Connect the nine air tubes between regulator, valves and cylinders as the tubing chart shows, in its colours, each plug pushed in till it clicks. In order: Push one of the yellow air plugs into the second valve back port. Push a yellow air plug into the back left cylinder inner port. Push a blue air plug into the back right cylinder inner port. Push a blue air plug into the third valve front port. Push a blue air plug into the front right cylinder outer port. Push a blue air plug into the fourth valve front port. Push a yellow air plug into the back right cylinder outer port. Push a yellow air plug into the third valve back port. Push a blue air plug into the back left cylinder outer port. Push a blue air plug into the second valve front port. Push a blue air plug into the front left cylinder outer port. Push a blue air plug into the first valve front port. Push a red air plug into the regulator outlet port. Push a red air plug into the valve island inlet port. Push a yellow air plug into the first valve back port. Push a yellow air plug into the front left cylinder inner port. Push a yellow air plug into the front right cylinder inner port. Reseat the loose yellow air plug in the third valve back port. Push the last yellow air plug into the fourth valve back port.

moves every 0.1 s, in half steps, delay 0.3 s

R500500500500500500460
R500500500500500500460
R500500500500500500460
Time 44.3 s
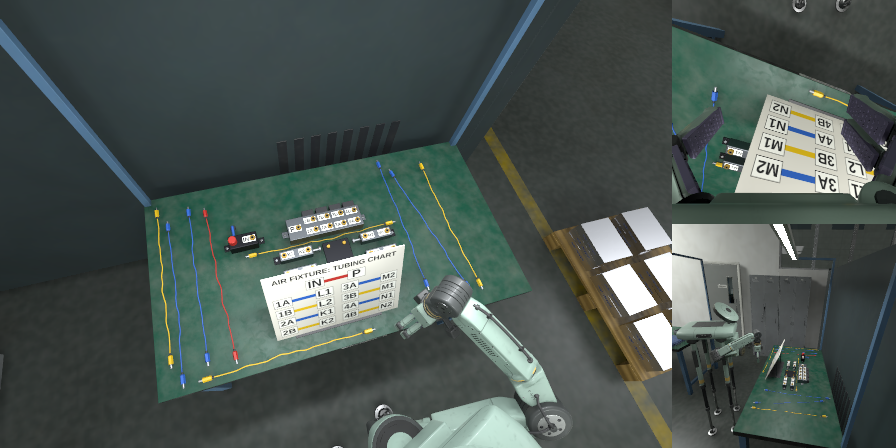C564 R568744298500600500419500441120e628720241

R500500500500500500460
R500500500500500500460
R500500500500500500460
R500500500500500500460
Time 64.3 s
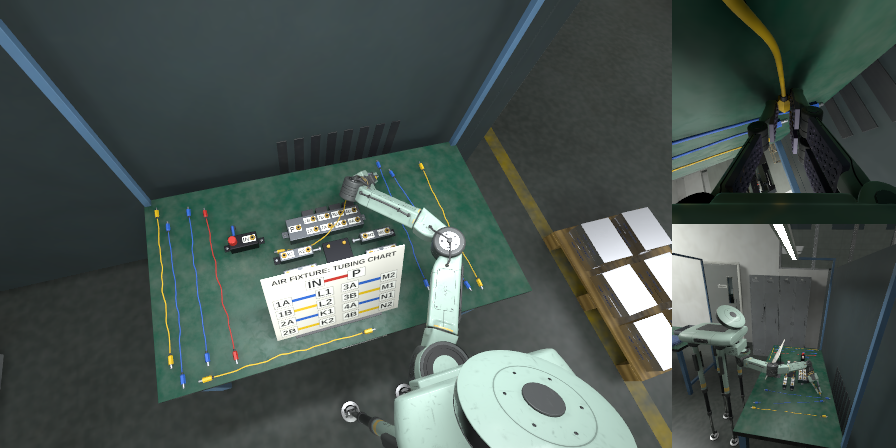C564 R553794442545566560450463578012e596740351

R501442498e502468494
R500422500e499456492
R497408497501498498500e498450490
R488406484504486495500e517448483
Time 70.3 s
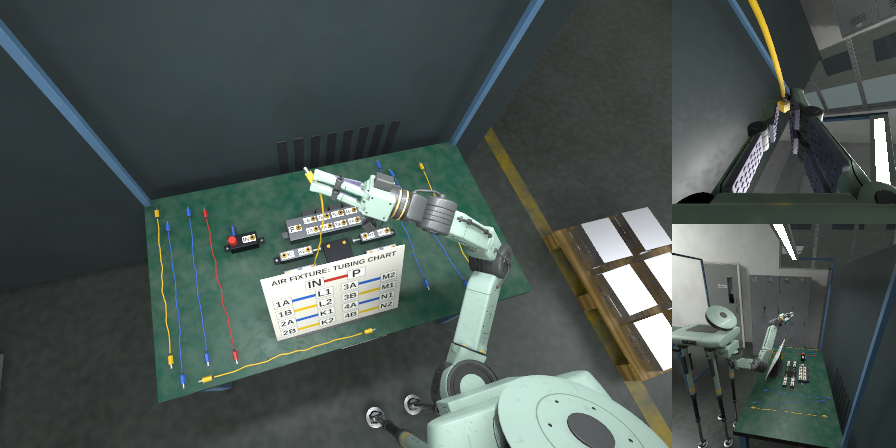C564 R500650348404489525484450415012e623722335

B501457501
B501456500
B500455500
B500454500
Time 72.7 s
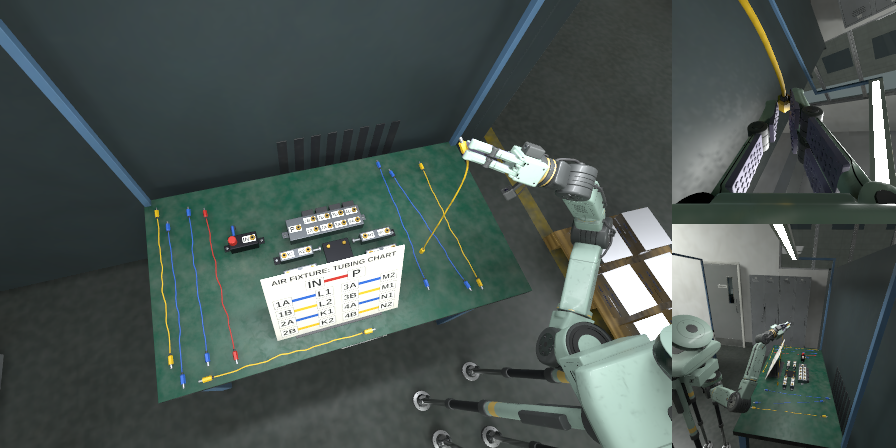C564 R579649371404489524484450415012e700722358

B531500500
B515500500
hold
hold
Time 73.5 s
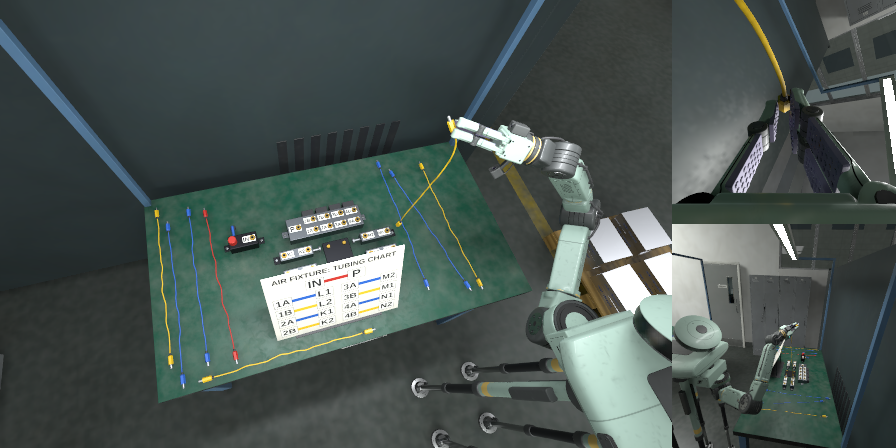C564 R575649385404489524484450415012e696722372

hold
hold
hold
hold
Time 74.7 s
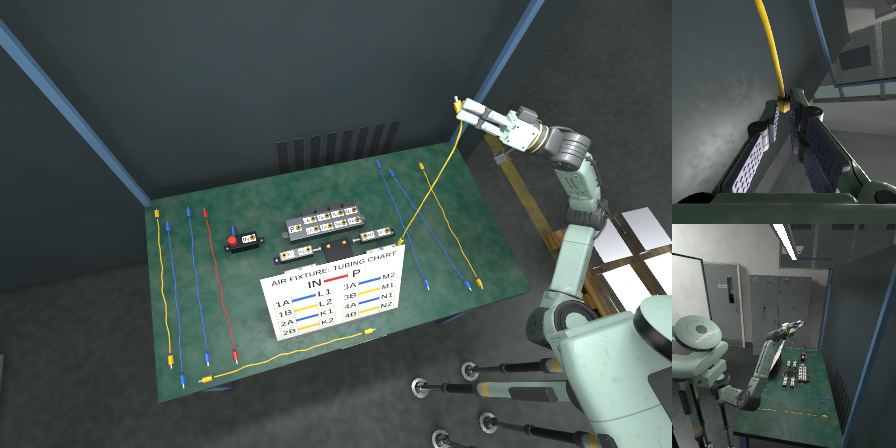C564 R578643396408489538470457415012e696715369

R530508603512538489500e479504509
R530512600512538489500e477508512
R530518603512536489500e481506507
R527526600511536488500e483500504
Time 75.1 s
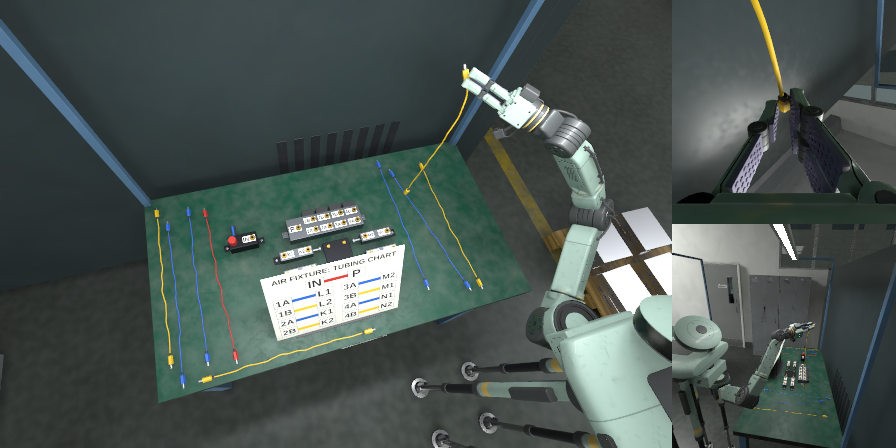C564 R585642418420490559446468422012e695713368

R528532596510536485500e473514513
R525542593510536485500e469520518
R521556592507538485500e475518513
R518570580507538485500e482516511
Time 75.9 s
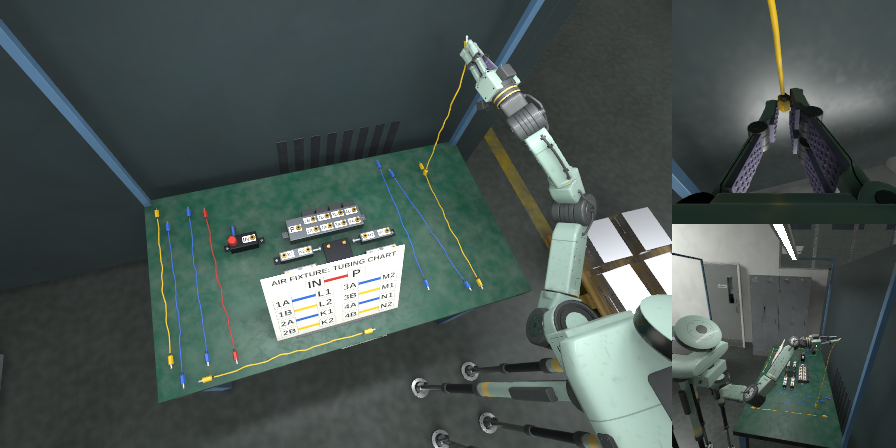C564 R596656457458491590410492458012e686717372

R518496455484478494500e547490485
R524498436480468493500e564494481
R522518432479466490500e567508484
R520536435479466490500e564520487
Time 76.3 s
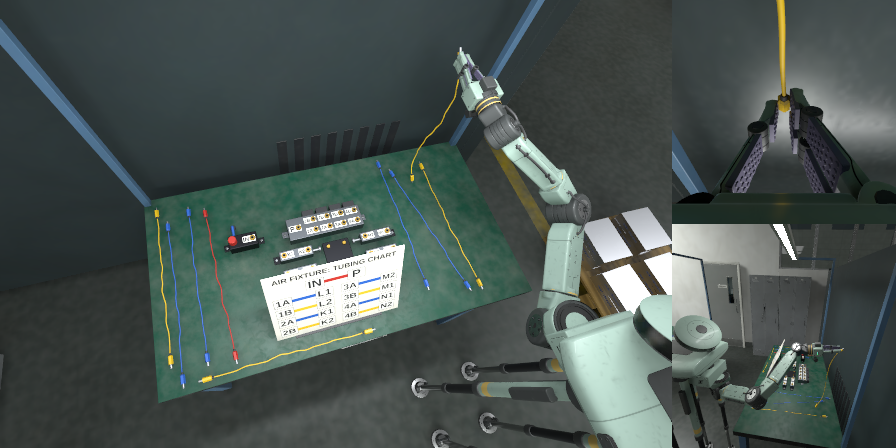C564 R597668461469493595405500469012e687720373

R518542436481464489500e559524487
R517546438482464490500e552530489
R517548438484464488500
R517550438482464487500
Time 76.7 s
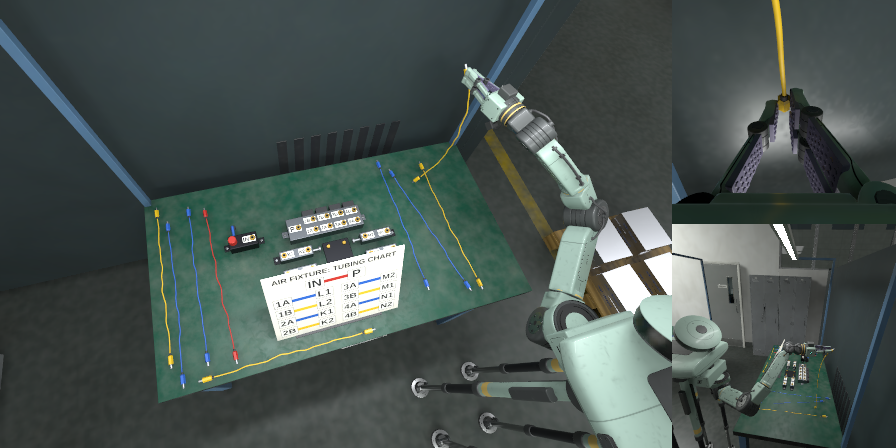C564 R603671446447510584416500446012e703723369

R516548439485464487500
R516550439485464487500
R514552441486464485500
R513554442486462485500e513532501
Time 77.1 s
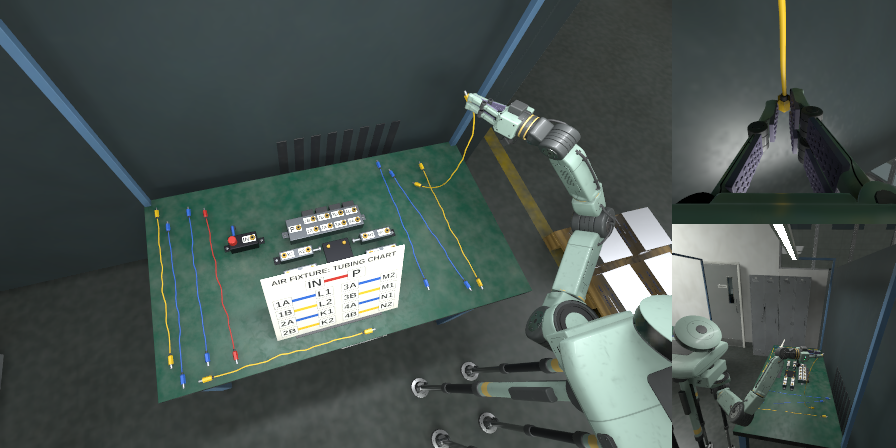C564 R606681433429524567431499427012e711730368

R513554442489462485500e514534499
R513554442489464485500
R512556444489464485500
R511558441491462486500
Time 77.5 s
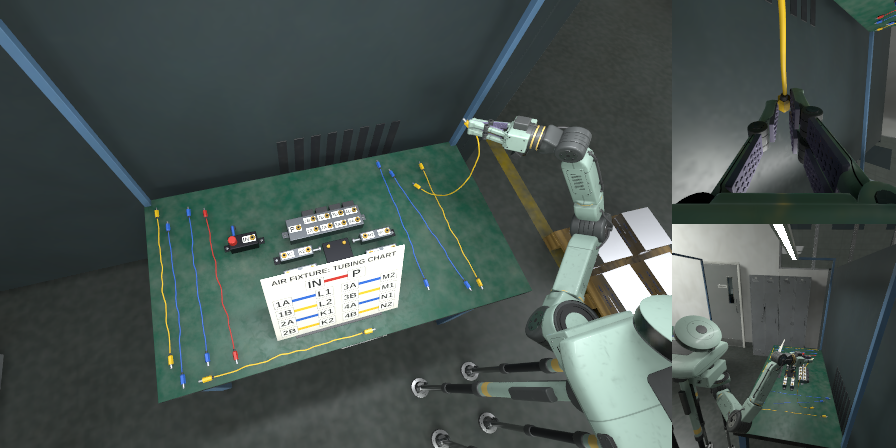C564 R609692421418536544451498413012e715738368

R511558441491460486500
R510558443492460485500
R510560443493460486500e497530503
R512560444493462486500
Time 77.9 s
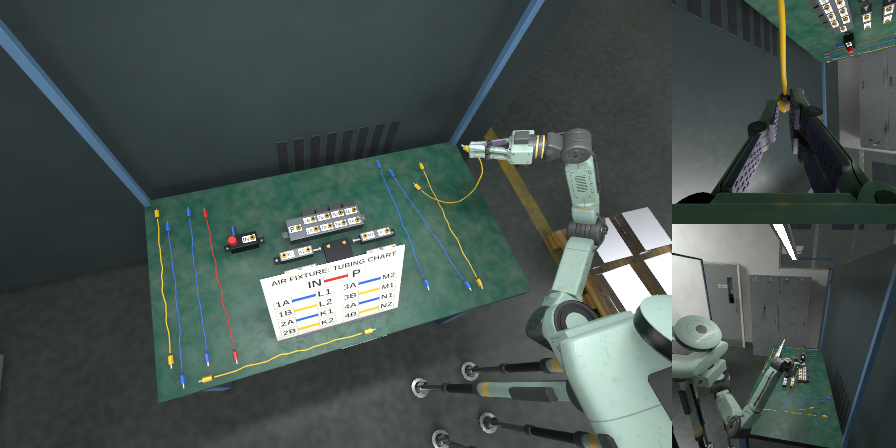C564 R612702411414545524471496404012e715744368

R512560444493462486500
R509562444495460488500e496528502
R509562444494460489500e496524502
R512562444494462489500e492528503
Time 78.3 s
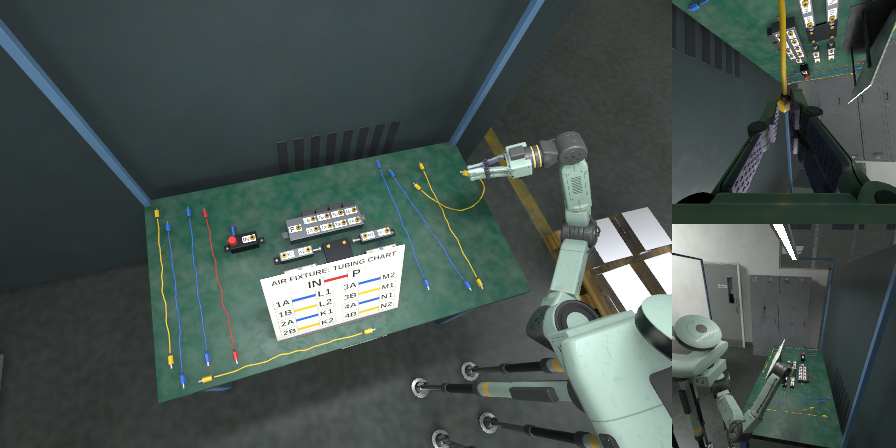C564 R615716398417555496500492400012e714752369

R510562445494462489500e485536505
R509564447496460489500e482538506
R508564446496460489500e483536504
R508564446495460490500e483532504
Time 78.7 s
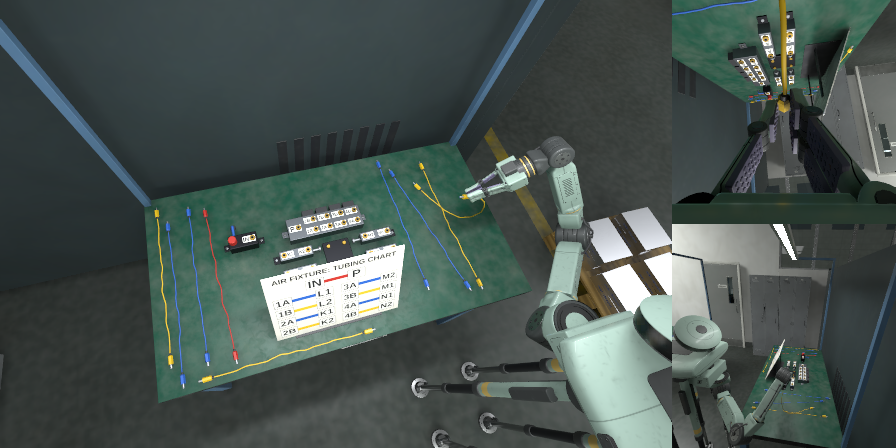C564 R617729386426561472526488404012e713759370

R509564447495462490500e485530502
R509564447496462489500e496518499
R508564448498462490500e494510500
R508564448497460492500e494510500
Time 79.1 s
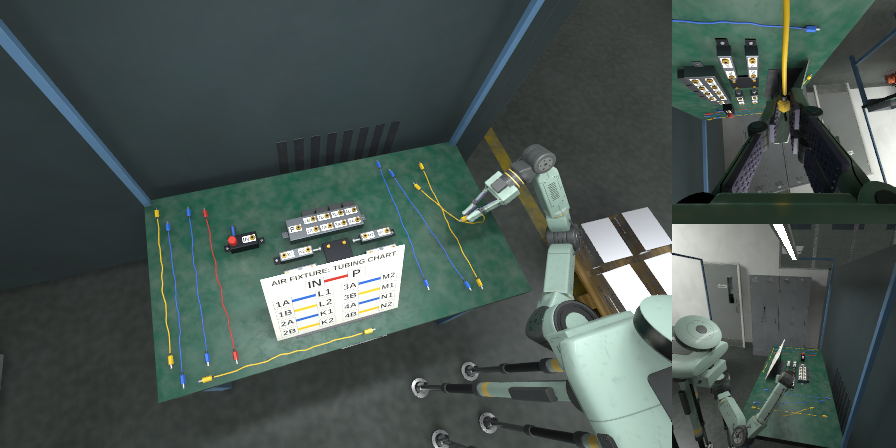C564 R619742375441564451551482416012e710766370

R506568450495460490500e500502500
R508568451496462489500e502492501
R508568451498462490500e497490503
R505568454498462490500e499484504
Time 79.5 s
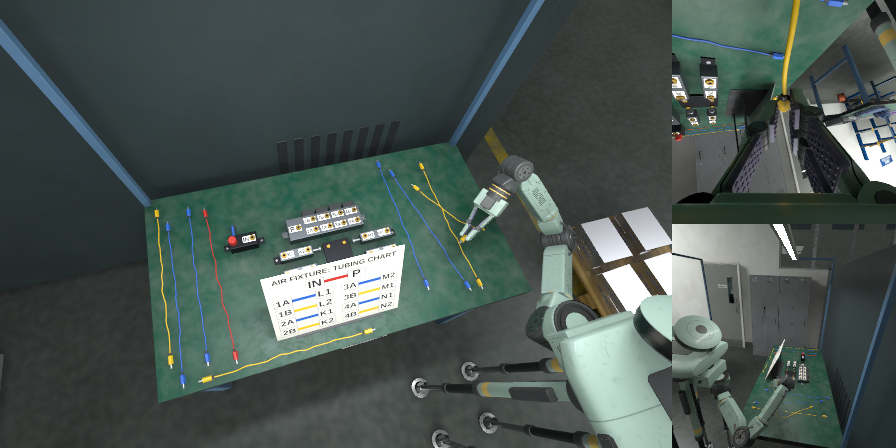C564 R620756364461566436571477433012e709768370

R506570457498462490500e496472507
R504574459498462490500e491466511
R505572464499464492500e478478513
R501560474501470493500e475482513
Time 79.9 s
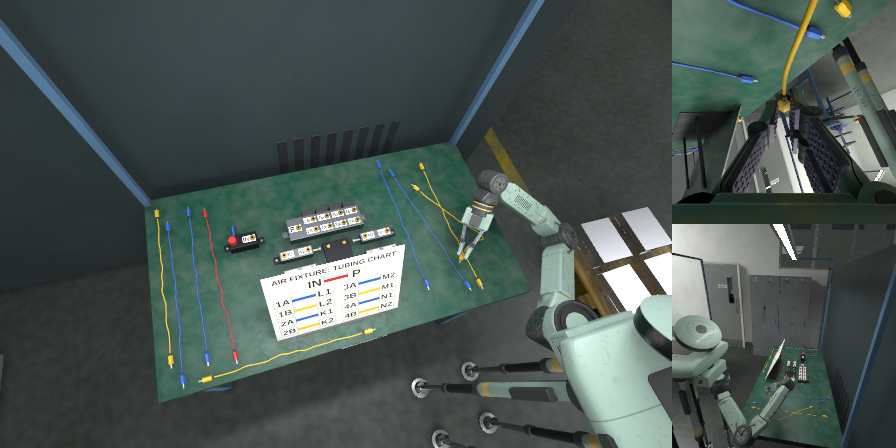C564 R621770354485566426584470455012e709765371

R499544489501480496500e477476512
R500524497501488496500e485480508
R500508500501496498500e495490503
hold
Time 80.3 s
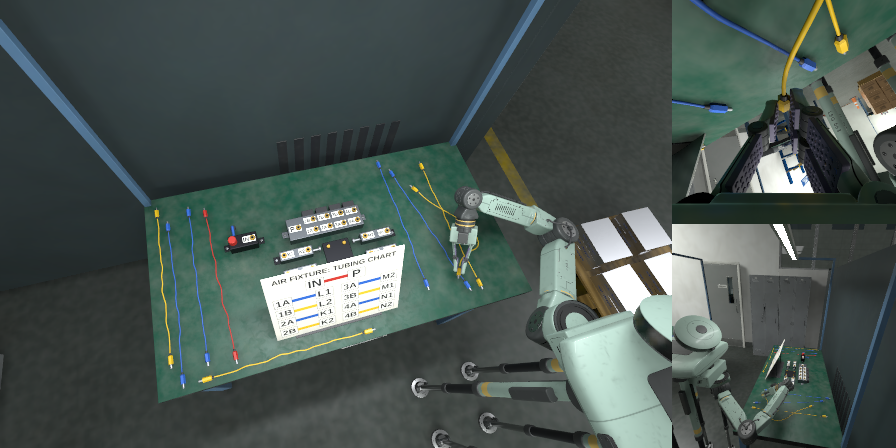C564 R622783348505565425590465475012e705762373

hold
hold
R500520500
R500538500
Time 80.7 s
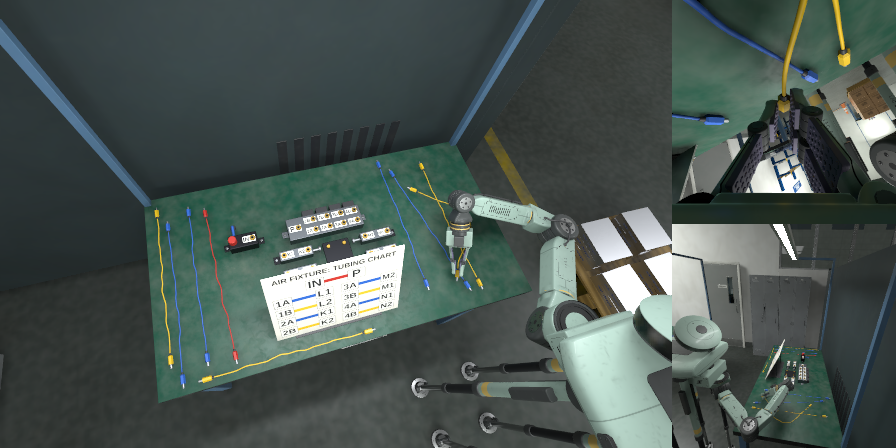C564 R622786347510566425591463479012e704759374

R500538500
R500526500500500500515
hold
R500504500
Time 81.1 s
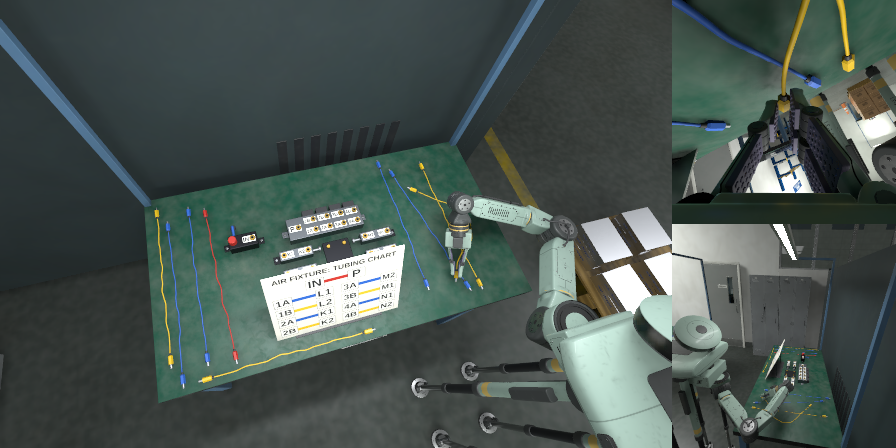C564 R622790347510566425591463479012e704762374

hold
hold
hold
hold
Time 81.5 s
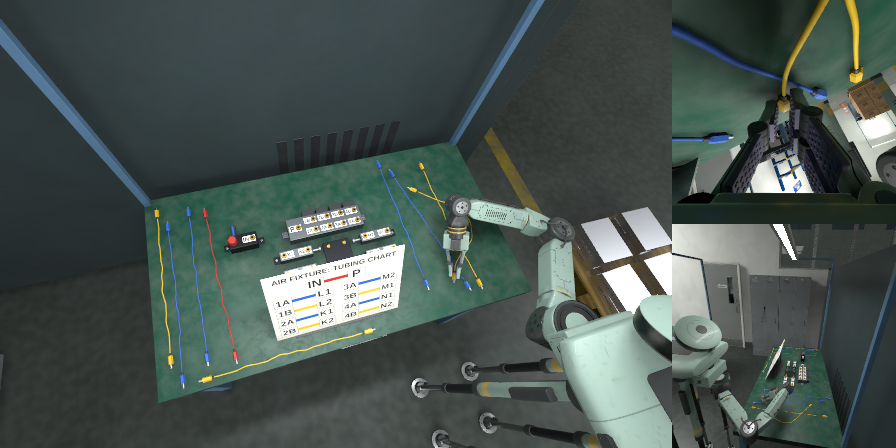C564 R622793347510566425591463479012e704764373

hold
R500502500
hold
hold
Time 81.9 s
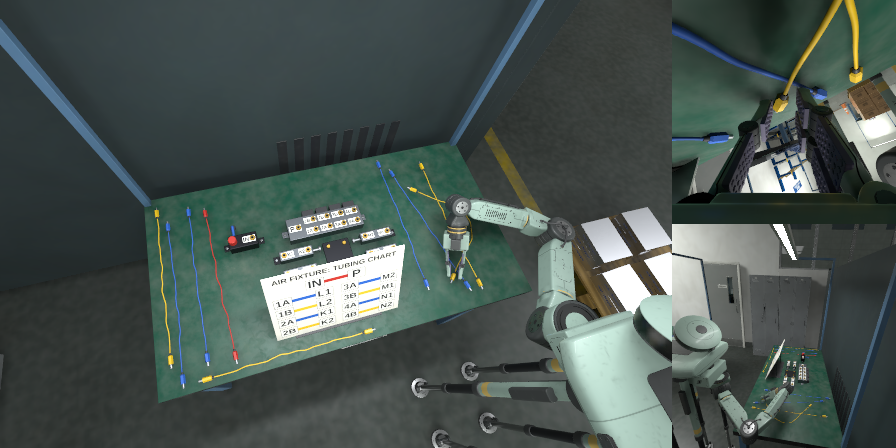C564 R622793347510566425591463479027e704764373

R500490500
R500476500e497482503
R500462500e503472503
R500452500502502501500e500470503
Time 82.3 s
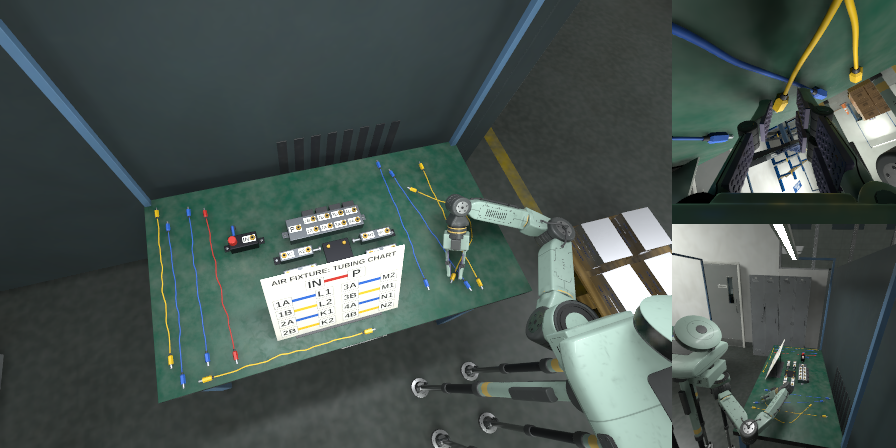C564 R622793347510566425591463479027e704764373

R500448500508510507500e521470494
R500452500511520509500
R503476500505526504500
R502502501496528499500
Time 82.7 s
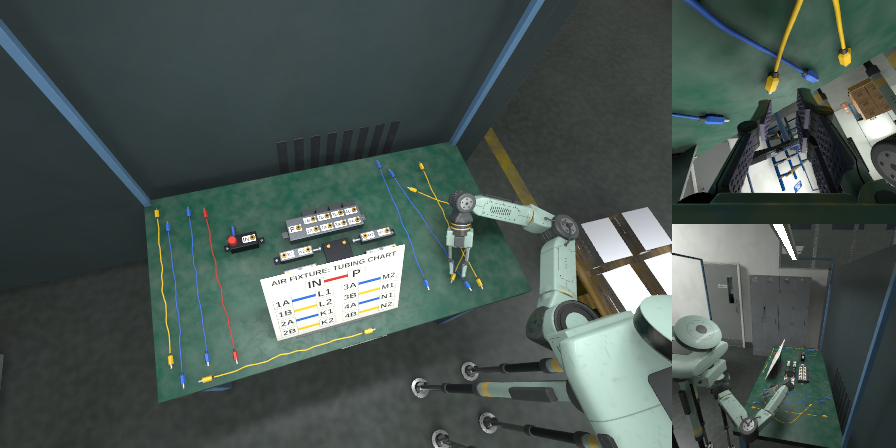C564 R622783347506568427591466476027e705757373

R502518501491524495500
R500518500491518495500
R501512498493510496500
R500504500
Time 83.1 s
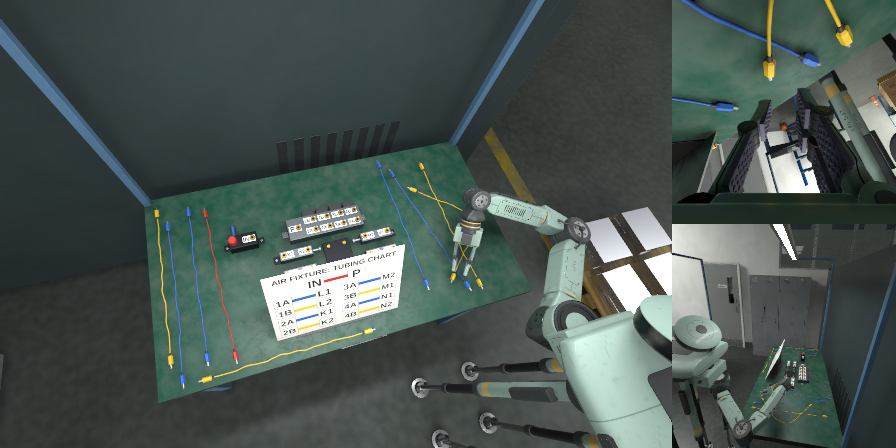C564 R622782347492568427585466460027e713758370

hold
hold
R498524499504498498500e499494502
R497548497507498495500
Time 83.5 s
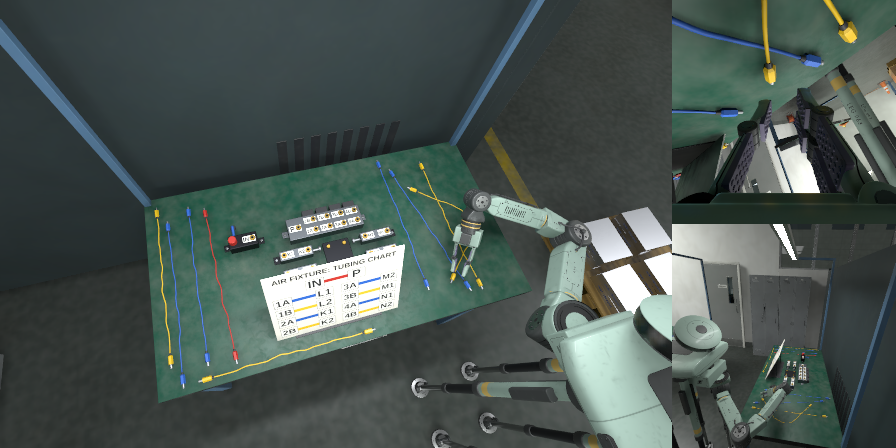C564 R622783347490565425583463457027e714760369

R498550496505498494500
R498536499
R500524500
R500518500
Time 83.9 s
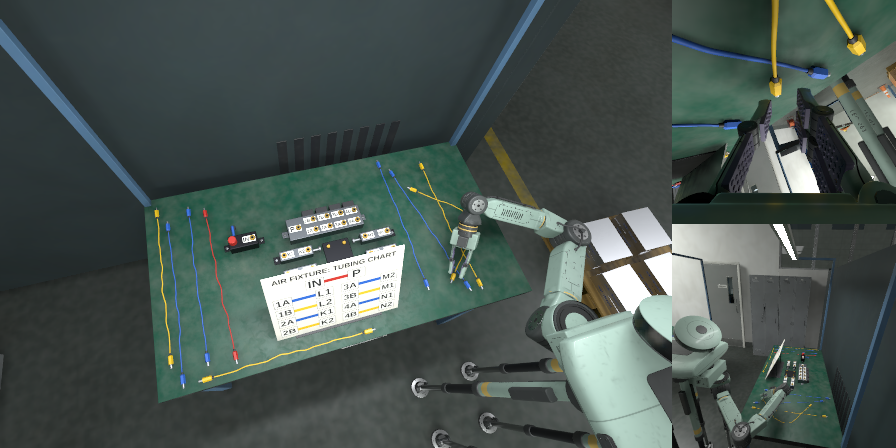C564 R622790347493568427582462457027e713760369

hold
R501510498500500500473
hold
hold
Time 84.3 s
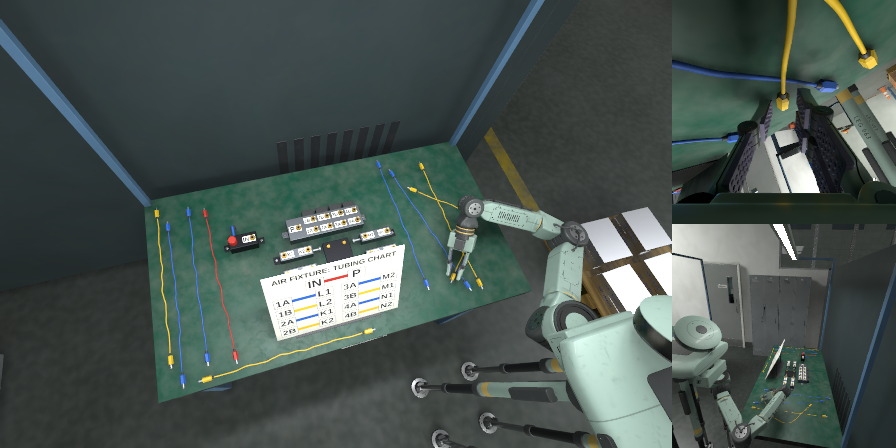C564 R622793347492568427582463457026e713762369

hold
hold
hold
hold
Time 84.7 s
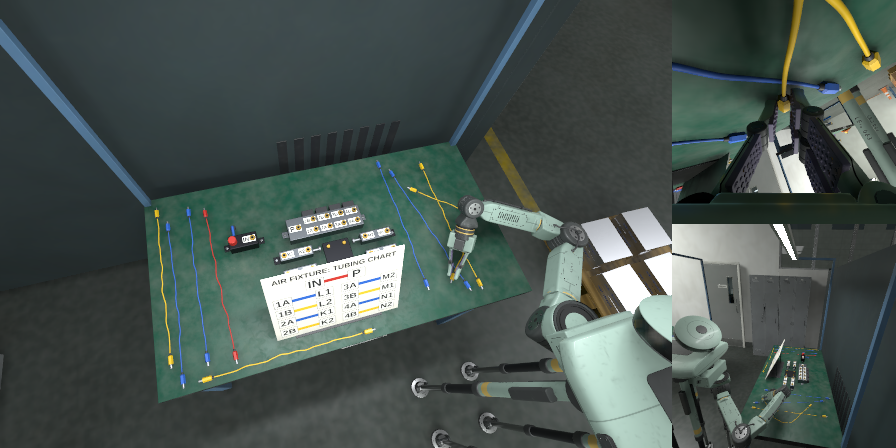C564 R622794347492568427582464457013e714763369

hold
hold
hold
R501492498
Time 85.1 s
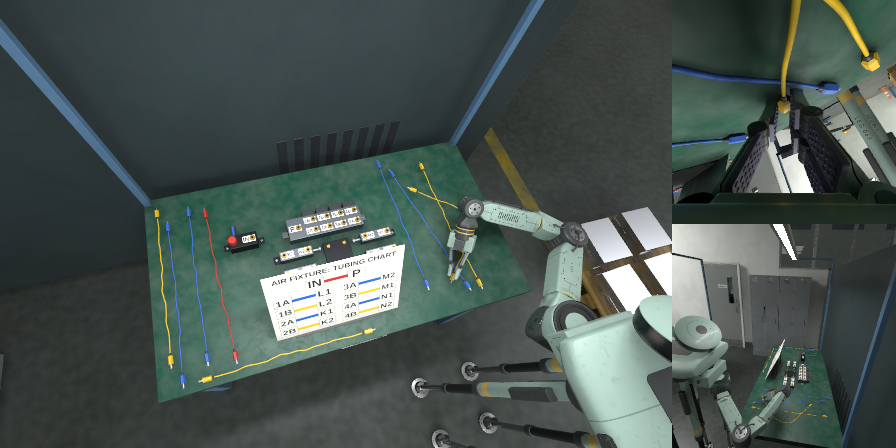C564 R622794347492568427582463457012e713763369

R501480498
R501460498e500474503
R500444500e499464504
R500424500e495456506
R497414500500498500500
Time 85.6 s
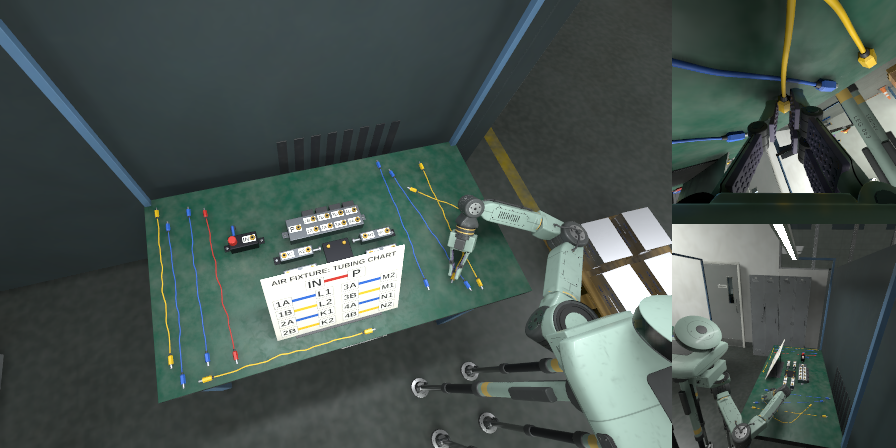C564 R622791347493568427582463457012e713761369

R481430507510488504500
R461454514518478507500e439454527
R449474516523474510500e431458527
R445480518525474511500e428466525
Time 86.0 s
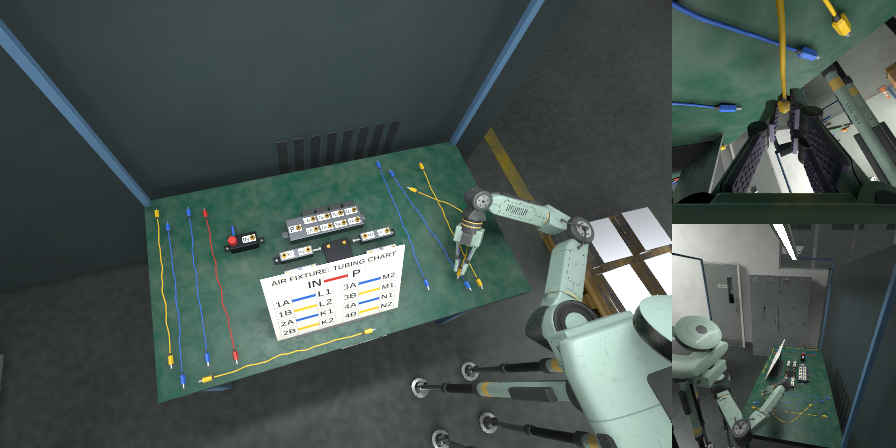C564 R622775347493569428583464457012e710751371

R445484521526474512500e433466519
R445488521525474514500
R443486522527474515500
R441486523527474515500e445454505
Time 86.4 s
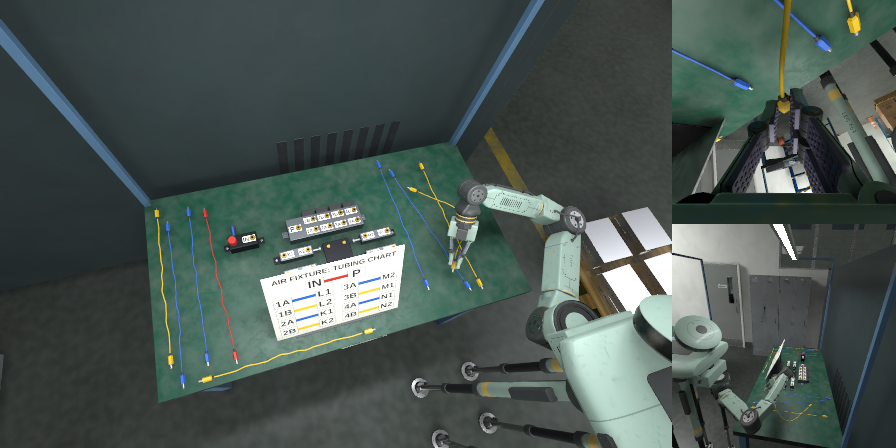C564 R611769351501580440592476469012e695743377

R439488524527474515500e453440499
R441490525527476515500e454452497
R439492527525476517500e453474499
R437490527525476517500e452486501
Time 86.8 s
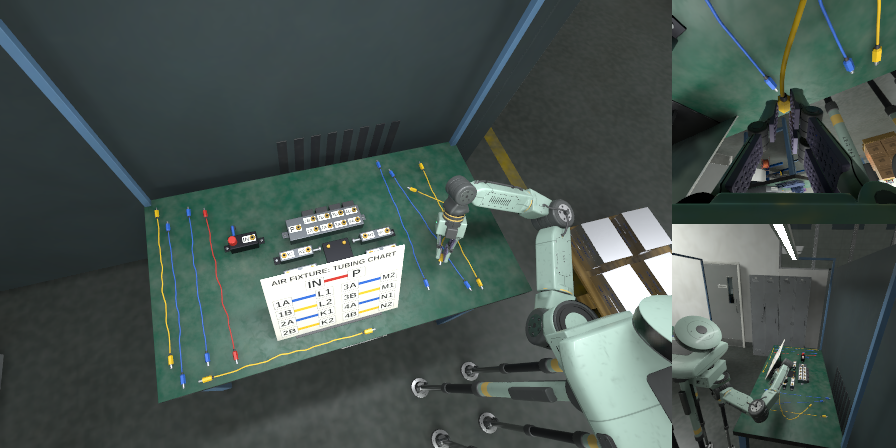C564 R601767355502588453598488482012e686738378

R435490529525476517500e453484499
R437492527527476518500e460484497
R434494530525474519500e460488497
R431494530525474519500e460494497
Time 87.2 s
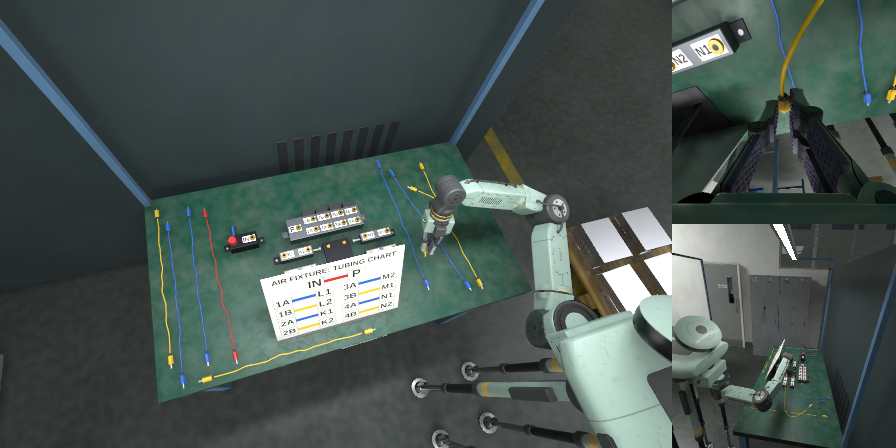C564 R586764361499596472600502501012e673730378

R430494532525476517500e459492496
R427494532525476517500e457494494
R426496534525476517500e460496494
R424498535527474518500e463498494
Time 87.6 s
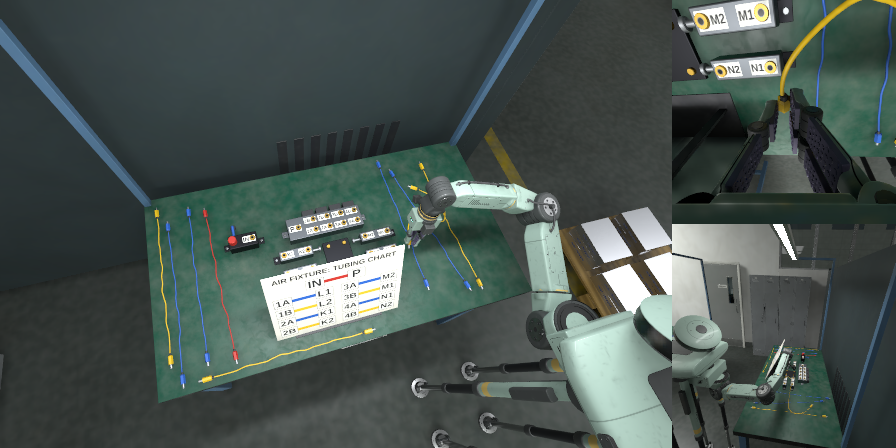C564 R572763367490599489597512521012e664728377

R426498536528476516500e460502494
R423498537527476515500e457510494
R424500535527476515500
R423502537528474516500
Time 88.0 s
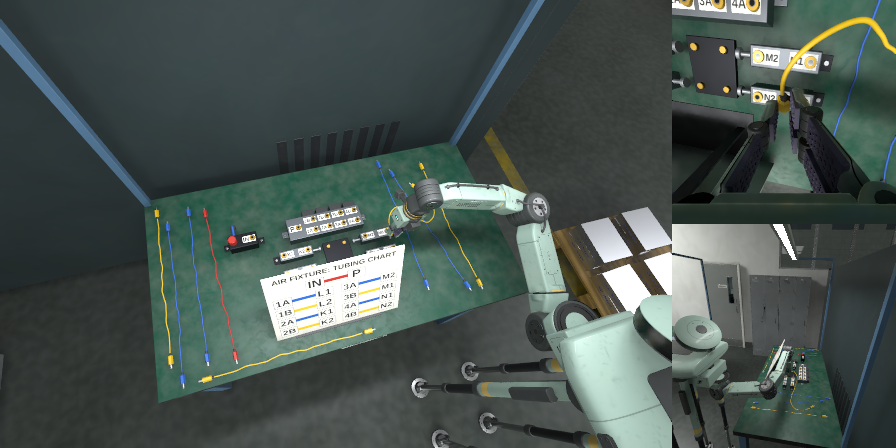C564 R559762373481598502591517538012e657727376

R426504536528474516500
R426506536527474515500
R427508535527476515500
R427508535527476515500e476512495
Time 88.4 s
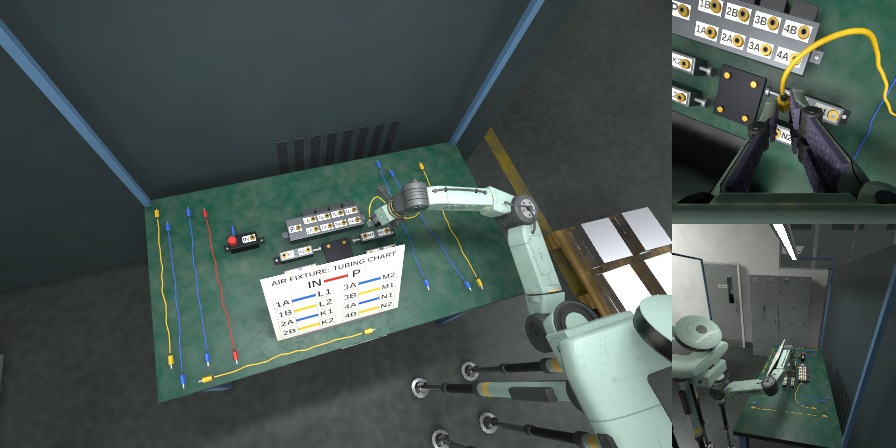C564 R541762381468593518579516560012e646729374

R430510535527476518500e481514497
R431514533527474518500
R434520533525474519500
R438526528522476517500
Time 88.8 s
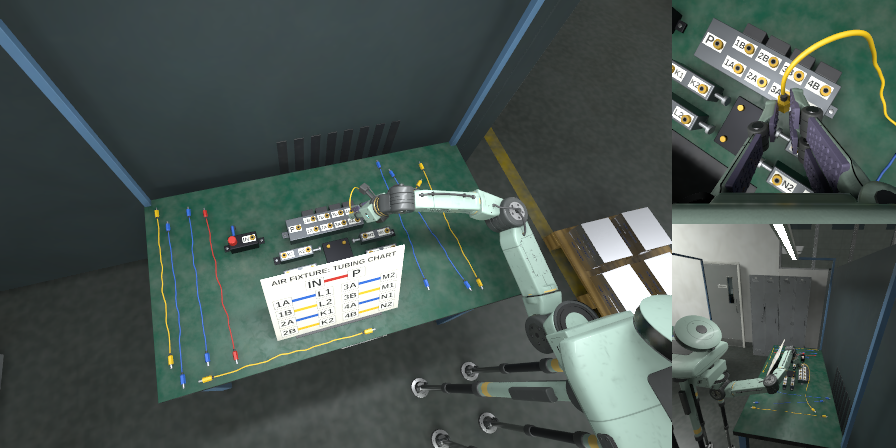C564 R526763389455585527565510575012e640732373

R455530522518480516500
R471532512514484512500
R489522506506492508500
hold
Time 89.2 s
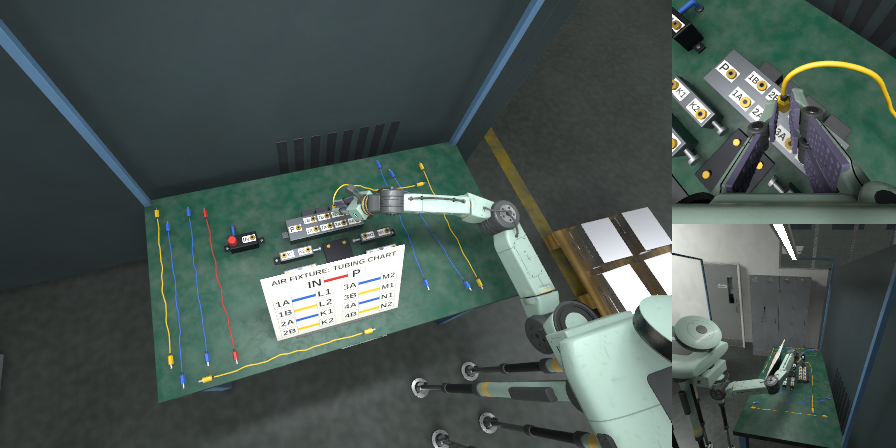C564 R514766394442575531552504586012e638737373

R500500500502500501500
hold
hold
hold
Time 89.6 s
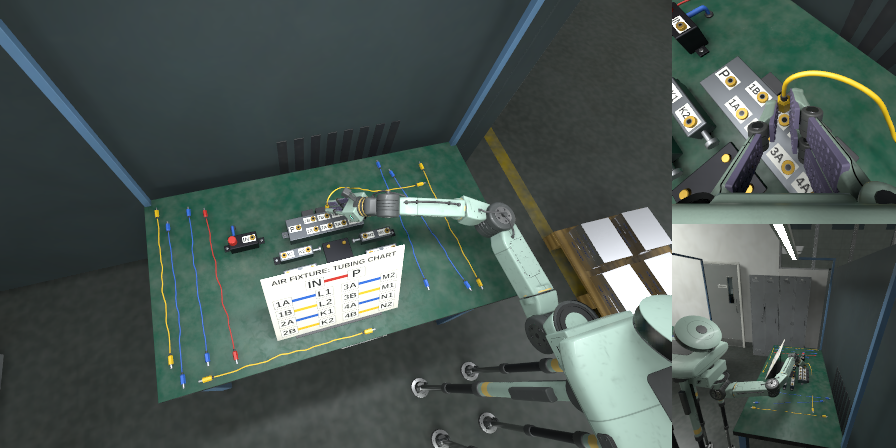C564 R510770396436570532545501589012e638742374

hold
R500504500
R503524500500498500500
R505544497503498500500
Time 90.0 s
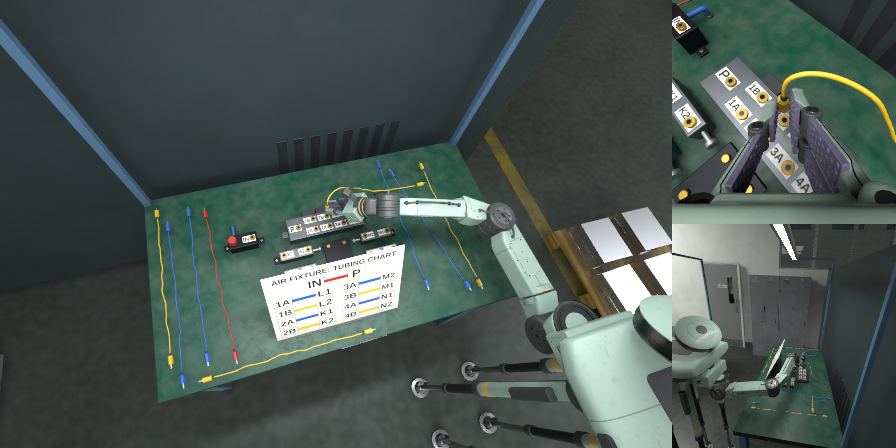C564 R510770396436569532545501589012e638742374

R504544498e512514505
R503530500
R502518501
R502518501
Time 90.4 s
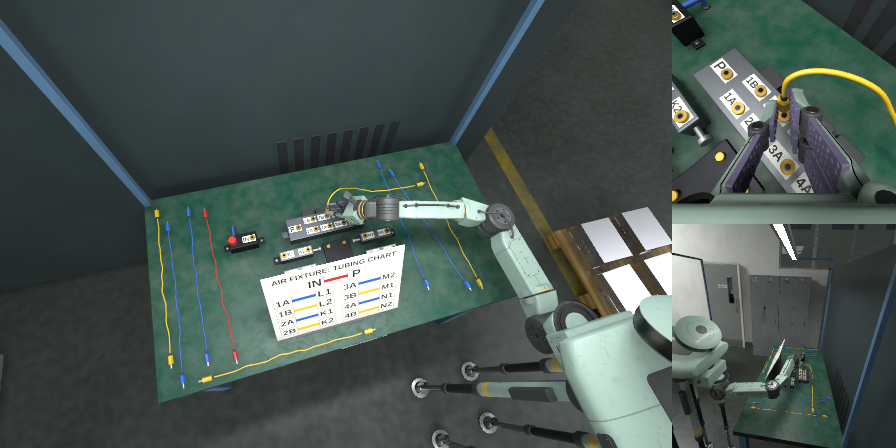C564 R510777395435569532544500590012e640745375

R500518500
R500518500
hold
hold
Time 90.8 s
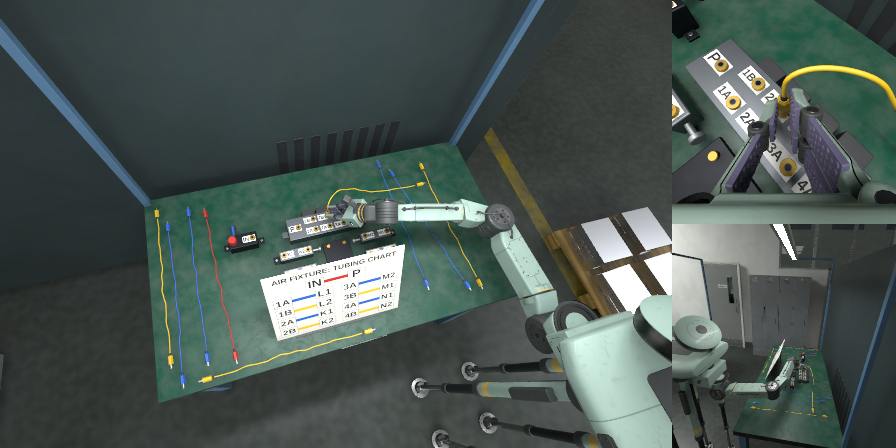C564 R510780395435569533544500590012e640746375

hold
R500514500
R500518500
R500524500
R500530500
hold
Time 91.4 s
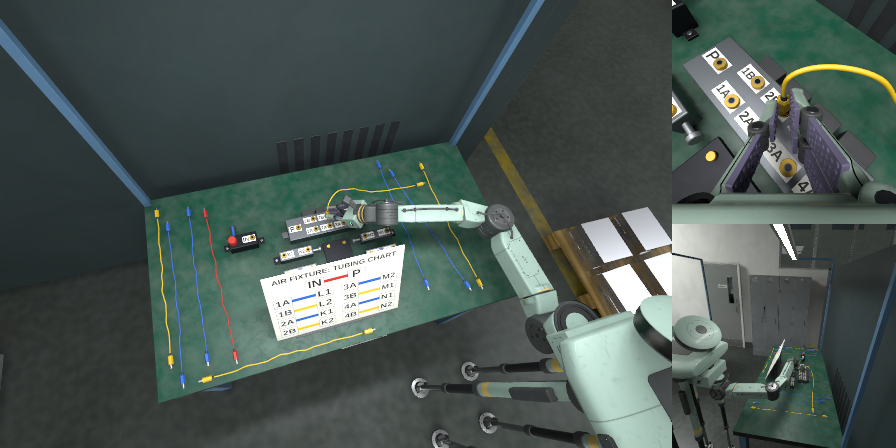C564 R511781395434568533544500590012e641747375

hold
hold
hold
R500514500
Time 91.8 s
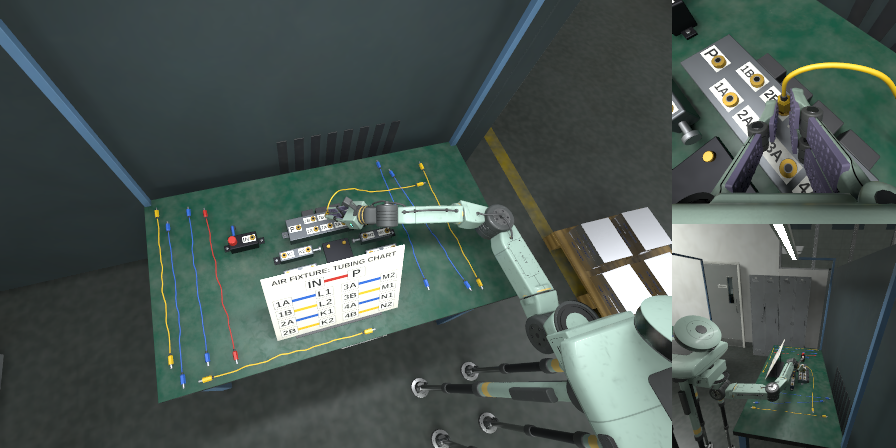C564 R511782395434567533544500590012e641748375

R500508500
R500502500
R500498500
hold
hold
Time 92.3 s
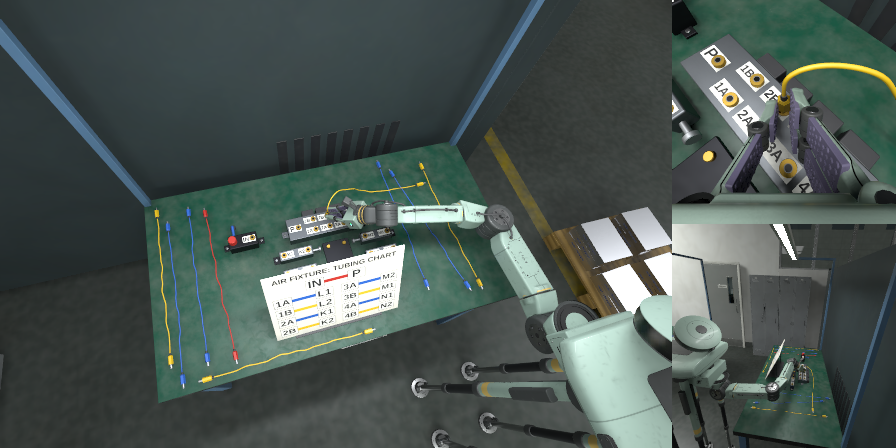C564 R510782395435568532544500590012e641747375

R500498500500500500512
hold
hold
hold
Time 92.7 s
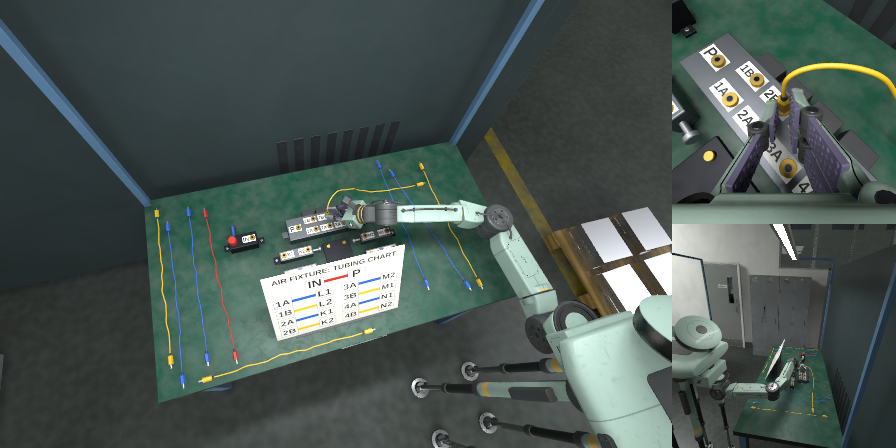C564 R510782395435569532544500590013e640747375

hold
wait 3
R510490495
R519476490500500500503
R532454485
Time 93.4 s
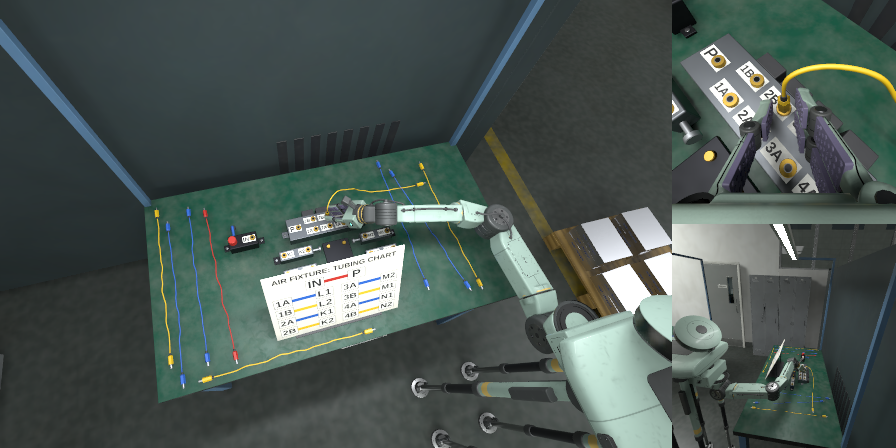C564 R510782395435569532544500590024e640747375

R536438483
R525422487e516454500
R510414495e502450494
R500408500e491450489
